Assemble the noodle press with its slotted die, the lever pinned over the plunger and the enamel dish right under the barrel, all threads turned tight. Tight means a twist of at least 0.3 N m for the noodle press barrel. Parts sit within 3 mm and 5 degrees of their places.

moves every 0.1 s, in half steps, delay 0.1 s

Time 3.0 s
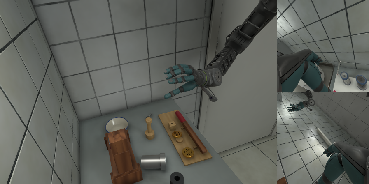C534 R516578366408519465502414449096t515488623i521606624m504606625r487607622e616581465 L534551214487599503553504585096t515512623i521394624m504394625r487393622e636542225

R495540486508468445500e488490511
R504544489512474447500e490494504
R509552489517482450500
R514558488525488456500e495510486
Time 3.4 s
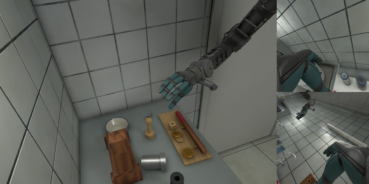C534 R516588363432554451480422441096t515488623i521606624m504606625r487607622e614579467 L534552214487599503553504585096t515512623i521394624m504394625r487393622e636542225

R512564489531492462500e494516476
R507568496536500465500e495522467
R504568505539508468500e495526461
R499560514540516473500e497526460
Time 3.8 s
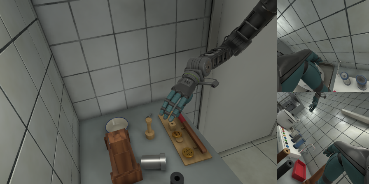C534 R519603362451580465464445424096t515488623i521606624m504606625r487607622e612582462 L534552214487599503553504585096t515512623i521394624m504394625r487393622e636542225

R496554525537522475500e496524459
R492544534535528477500e496522459
R492536539534532478500e494520460
R493526543531536481500e494518460
